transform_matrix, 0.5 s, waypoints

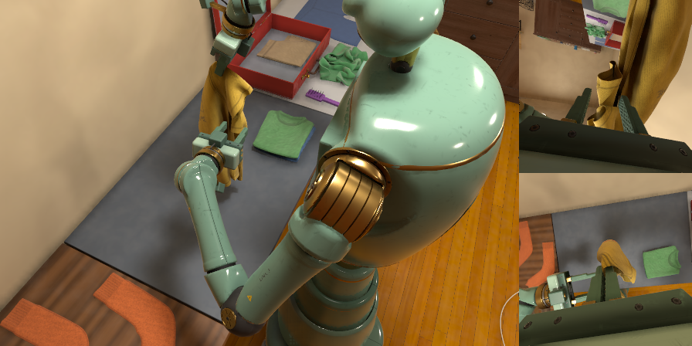R 424 -49 1282, 34 4 -94, 10 -99 0, 3. L 368 1 1147, 9 -98 -18, 100 9 1, 47. Base. Camera 0 624 1862, 27 -57 -78, -90 -44 1
right matrix: 0.933 0.104 0.344 0.424 0.097 -0.995 0.036 -0.049 0.346 0.000 -0.938 1.282; gripper: 0.003
left matrix: -0.009 0.996 0.087 0.368 0.176 0.087 -0.981 0.001 -0.984 0.006 -0.176 1.147; gripper: 0.047
base: 0.000 0.000 0.000

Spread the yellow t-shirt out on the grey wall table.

right matrix: 0.933 0.103 0.345 0.424 0.096 -0.995 0.036 -0.049 0.346 -0.001 -0.938 1.282; gripper: 0.004
left matrix: -0.009 0.996 0.089 0.371 0.177 0.089 -0.980 -0.038 -0.984 0.007 -0.177 1.144
